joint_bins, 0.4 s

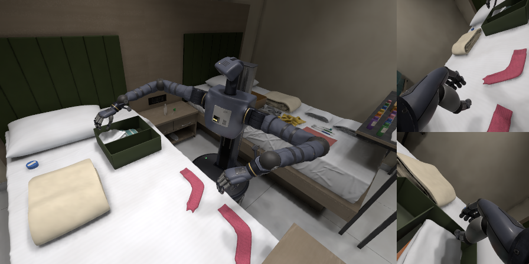R joints 112 86 -121 83 98 -21 -8, 593 -584 741, 41 -4 -91, 91 1 41, 32, tips 15 23 124, 21 70 126, 4 70 125, -12 71 122, -27 73 109. L joints 107 74 -100 103 116 -52 -28, 531 290 800, 11 -13 -99, -62 76 -17, 38, tips 15 -20 124, 21 -73 125, 4 -73 125, -13 -74 122, -27 -76 109. Torso joints 415. Base. Camera 1055 478 1437, -68 -47 -56, -60 79 7

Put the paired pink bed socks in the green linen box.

142 128 139 134 95 88 173 86 128 128 128 128 128 128 128 128 128 128 128 128 128 128 128 128 128 128 128 128 128 128 102 128 128 128 128 128 128 128 128 128 128 128 128 128 128 128 128 128 128 128
